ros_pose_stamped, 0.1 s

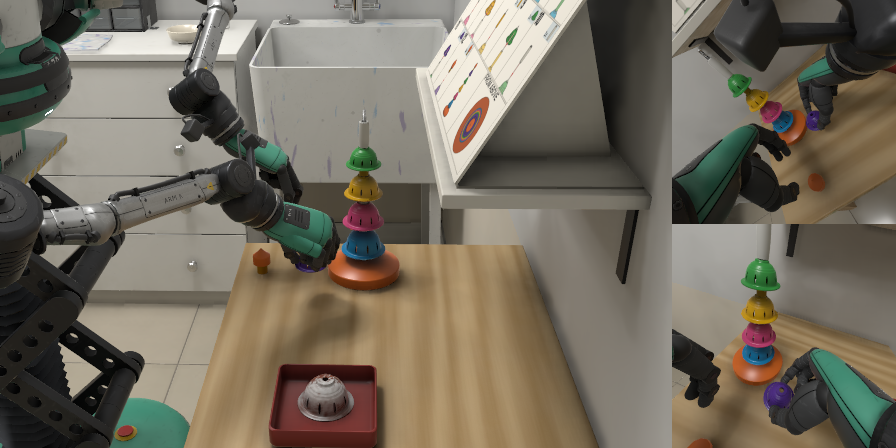R 507 -70 74, 1 43 -90, 100 -1 0, 21, tips 15 21 124, 15 70 125, 7 44 68, -9 40 60, -21 40 55. L 429 16 112, 1 1 -100, -100 3 -1, 39, tips 15 -20 124, 23 -73 126, 6 -74 125, -10 -40 66, -21 -39 59. Base. Camera 590 -1102 653, -4 89 -45, 100 4 -1
right_pose: {position: {x: 0.5072, y: -0.0702, z: 0.0739}, orientation: {x: -0.692, y: -0.687, z: -0.159, w: 0.155}}
right_gripper: {position: 0.0207}
right_thumb: {thumb_x: 0.0151, thumb_y: 0.0214, thumb_z: 0.1242}
right_index: {index_x: 0.0146, index_y: 0.0702, index_z: 0.1254}
right_middle: {middle_x: 0.0065, middle_y: 0.0441, middle_z: 0.0677}
right_ring: {ring_x: -0.0094, ring_y: 0.0398, ring_z: 0.0602}
right_little: {little_x: -0.0209, little_y: 0.0396, little_z: 0.0547}
left_pose: {position: {x: 0.4295, y: 0.0164, z: 0.1120}, orientation: {x: -0.696, y: 0.718, z: -0.001, w: 0.005}}
left_gripper: {position: 0.0386}
left_thumb: {thumb_x: 0.0150, thumb_y: -0.0200, thumb_z: 0.1242}
left_index: {index_x: 0.0235, index_y: -0.0732, index_z: 0.1256}
left_middle: {middle_x: 0.0062, middle_y: -0.0739, middle_z: 0.1251}
left_ring: {ring_x: -0.0096, ring_y: -0.0405, ring_z: 0.0656}
left_little: {little_x: -0.0209, little_y: -0.0390, little_z: 0.0593}
base: {forward: 0.0000, left: 0.0000, turn_left: 0.000}

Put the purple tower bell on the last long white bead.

right_pose: {position: {x: 0.5206, y: -0.0677, z: 0.1252}, orientation: {x: -0.691, y: -0.688, z: -0.158, w: 0.155}}
right_gripper: {position: 0.0060}
right_thumb: {thumb_x: 0.0160, thumb_y: 0.0329, thumb_z: 0.1223}
right_index: {index_x: 0.0166, index_y: 0.0582, index_z: 0.1229}
right_middle: {middle_x: 0.0065, middle_y: 0.0441, middle_z: 0.0647}
right_ring: {ring_x: -0.0094, ring_y: 0.0403, ring_z: 0.0576}
right_little: {little_x: -0.0209, little_y: 0.0401, little_z: 0.0527}
left_pose: {position: {x: 0.4177, y: 0.0104, z: 0.0807}, orientation: {x: -0.702, y: 0.712, z: -0.001, w: 0.006}}
left_gripper: {position: 0.0388}
left_thumb: {thumb_x: 0.0149, thumb_y: -0.0197, thumb_z: 0.1242}
left_index: {index_x: 0.0235, index_y: -0.0733, index_z: 0.1256}
left_middle: {middle_x: 0.0061, middle_y: -0.0739, middle_z: 0.1250}
left_ring: {ring_x: -0.0096, ring_y: -0.0407, ring_z: 0.0647}
left_little: {little_x: -0.0207, little_y: -0.0390, little_z: 0.0594}
base: {forward: 0.0000, left: 0.0001, turn_left: 0.000}
